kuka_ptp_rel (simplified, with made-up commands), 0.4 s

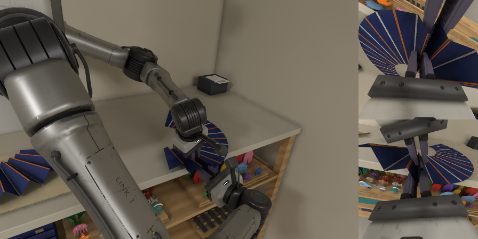R joints 16 43 -35 84 139 -75 58, 427 -214 845, -10 99 -1, 94 10 33, 11. L joints 70 -10 -98 85 54 -98 17, 420 -152 872, 31 20 -93, -93 -14 -34, 11. Torso joints 429. Base. Camera 19 -650 1315, 50 73 -46, 84 -54 7

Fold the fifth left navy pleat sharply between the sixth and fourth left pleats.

R: PTP_REL {A1 -2.18, A2 0.84, A3 0.90, A4 2.26, A5 0.39, A6 2.43, A7 0.04}
R: GRIP(6.2)
L: PTP_REL {A1 0.05, A2 0.26, A3 -0.41, A4 1.41, A5 -0.39, A6 0.38, A7 -0.65}
L: GRIP(6.3)
